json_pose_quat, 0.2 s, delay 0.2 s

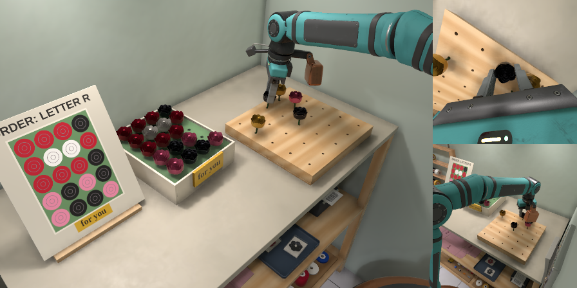R 760 -81 884, 7 9 -99, 77 -64 0, 40. Camera 71 706 1515, 60 -50 -63, -63 -77 1
{"arm": {"position": [0.760, -0.081, 0.884], "rotation": [0.025, -0.905, -0.422, -0.048], "gripper": 0.040}}

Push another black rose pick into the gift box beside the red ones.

{"arm": {"position": [0.760, -0.080, 0.934], "rotation": [0.025, -0.905, -0.422, -0.049], "gripper": 0.037}}
